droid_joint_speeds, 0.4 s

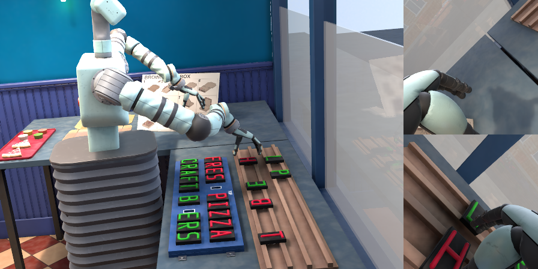R joints 59 17 -66 80 49 -97 112, 525 -1 58, 0 0 -100, 99 -16 0, 81, tips 13 -9 104, 17 88 104, 3 88 106. L joints 31 109 -59 126 52 -33 75, 377 421 157, 1 0 -100, -100 0 -1, 81, tips 13 9 104, 18 -87 105, 3 -89 105. Torso joints 308. Base. Camera 96 -1841 743, 13 94 -30, 98 -16 -8

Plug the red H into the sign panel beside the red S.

[-0.03, -0.04, -0.06, -0.12, -0.11, 0.17, -0.06, 0.00, 0.000, 0.000, 0.000, 0.000, 0.000, 0.000, 0.000, 0.000, 0.000, 0.00, 0.00, 0.00, 0.00, 0.00, 0.00, 0.00, 0.00, 0.000, 0.000, 0.000, 0.000, 0.000, 0.000, 0.000, 0.000, 0.000, 0.000, 0.000, 0.000, 0.000]
